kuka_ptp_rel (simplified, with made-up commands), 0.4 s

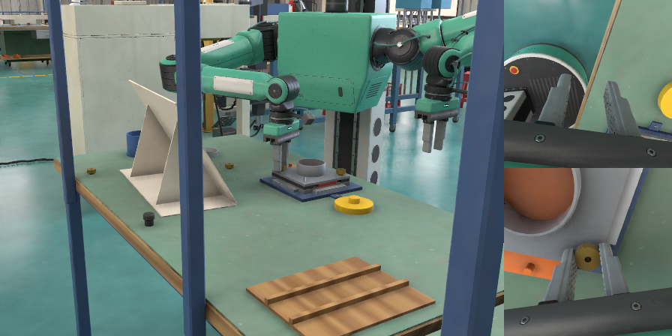R joints 79 11 -92 104 -101 89 2, 462 67 834, 0 0 -100, 100 2 0, 24. L joints 16 111 -28 136 98 -68 -71, 341 438 919, -1 -2 -100, 96 -29 0, 35. Torso joints 570. Base. Camera 1730 880 1262, -78 -56 -28, -58 81 1

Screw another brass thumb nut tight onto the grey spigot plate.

R: PTP_REL {A1 -3.01, A2 0.05, A3 3.10, A4 -0.01, A5 -2.19, A6 3.01, A7 49.39}
R: GRIP(0.0)
